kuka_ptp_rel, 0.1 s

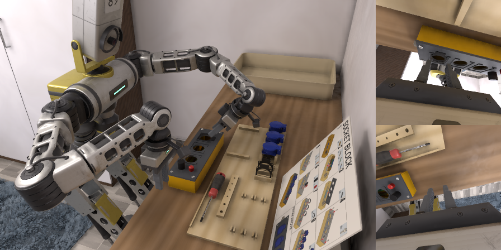R joints 89 62 -74 121 -83 103 64, 365 -242 132, 0 0 -100, -7 -100 0, 24. L joints 97 17 -106 65 -50 110 -134, 417 110 96, -65 4 -76, -5 -100 -1, 36. Torso joints 319. Base. Camera 675 -836 707, -31 80 -51, 94 34 -4

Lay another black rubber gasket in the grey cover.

R: PTP_REL {A1 -0.02, A2 0.01, A3 -0.01, A4 -0.04, A5 -0.01, A6 -0.01, A7 -0.05}
L: PTP_REL {A1 1.01, A2 -0.37, A3 -0.12, A4 -0.90, A5 0.86, A6 0.28, A7 4.13}
